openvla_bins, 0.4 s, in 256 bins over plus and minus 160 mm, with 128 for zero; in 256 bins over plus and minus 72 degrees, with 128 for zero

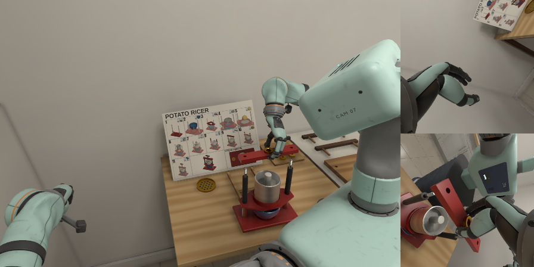R 218 61 810, -30 86 42, 20 49 -85, 27, tips 13 19 104, 18 58 105, 4 58 105. L -348 194 659, -30 67 67, 7 72 -69, 34, tips 12 -16 104, 18 -63 105, 4 -63 105. Base. Camera 745, -7 -86 -50

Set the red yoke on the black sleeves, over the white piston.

130 142 132 128 128 128 39 128 128 128 128 128 128 128 128 128 128 128 128 128 128 128 108 128 128 128 128 128 128 128 128 128 128 128 128
